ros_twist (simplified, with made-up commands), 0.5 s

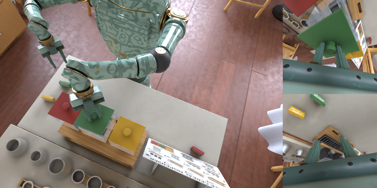R 395 -244 262, 22 35 -91, -86 52 -1, 50. L 615 102 415, 29 31 -91, -71 70 1, 28. Base. Camera 793 318 1153, -42 -10 -90, -38 92 7

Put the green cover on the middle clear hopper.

right_twist: {linear: {x: 0.000, y: 0.000, z: 0.000}, angular: {x: 0.00, y: 0.00, z: 0.00}}
right_gripper: {position: 0.050}
left_twist: {linear: {x: 0.000, y: 0.001, z: -0.038}, angular: {x: 0.00, y: 0.00, z: 0.00}}
left_gripper: {position: 0.018}
cmd_vel: {linear: {x: 0.000, y: 0.000}, angular: {z: 0.000}}
